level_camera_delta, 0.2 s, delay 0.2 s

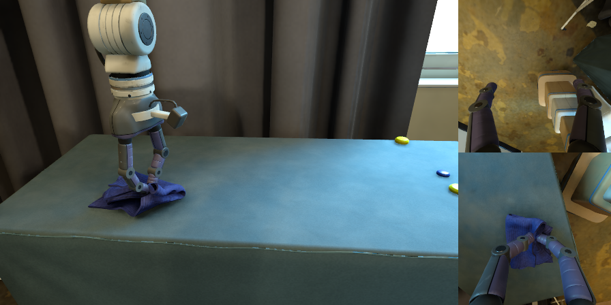R -140 270 453, 0 100 0, -52 0 -85, 0, tips 0 -7 147, 0 9 148. L -846 97 195, 0 100 0, 78 0 63, 126, tips 0 75 146, 0 -74 147. Camera 320, -1 44 90, 100 3 0

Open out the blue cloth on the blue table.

R495522485500500500499t500535475i500452462 L500500500500500500500
